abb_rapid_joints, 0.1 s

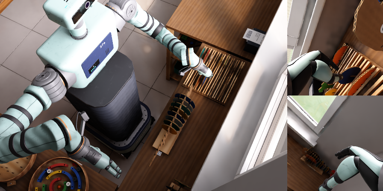R joints 119 100 -76 111 -112 102 -172, 430 -332 1279, 0 0 -100, 100 0 0, 81, tips 13 -10 103, 18 89 104, 3 90 105. L joints 15 29 -10 114 36 -107 54, 466 319 853, -3 31 -95, -100 -10 0, 5, tips 13 -27 105, 13 -52 106, 5 -37 63. Torso joints 270. Base. Camera 649 -350 2091, -28 30 -91, 81 58 -7
T_ROB_R: MoveAbsJ [119.2,99.8,-75.9,110.7,-112.5,101.6,-172.4], vmax, fine, tool0;
T_ROB_R: g_MoveTo 80.6;
T_ROB_R: Set_thumb [12.6,-10.3,103.3];
T_ROB_R: Set_index [17.8,89.0,104.3];
T_ROB_R: Set_middle [3.4,89.6,105.3];
T_ROB_L: MoveAbsJ [15.1,28.9,-10.4,114.5,35.7,-107.4,53.7], vmax, fine, tool0;
T_ROB_L: g_MoveTo 5.2;
T_ROB_L: Set_thumb [12.6,-26.6,104.9];
T_ROB_L: Set_index [13.0,-52.2,105.9];
T_ROB_L: Set_middle [4.8,-36.7,62.6];
Set_torso [270.3];
Set_base [0.0,0.0,0.0];

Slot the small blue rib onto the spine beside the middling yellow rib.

T_ROB_L: MoveAbsJ [15.0,28.9,-10.7,114.2,35.3,-106.8,53.7], vmax, fine, tool0;
T_ROB_L: g_MoveTo 3.2;
T_ROB_L: Set_thumb [12.7,-29.7,104.9];
T_ROB_L: Set_index [13.4,-48.7,105.9];
T_ROB_L: Set_middle [4.7,-36.8,62.8];
Set_base [0.1,-0.1,0.0];
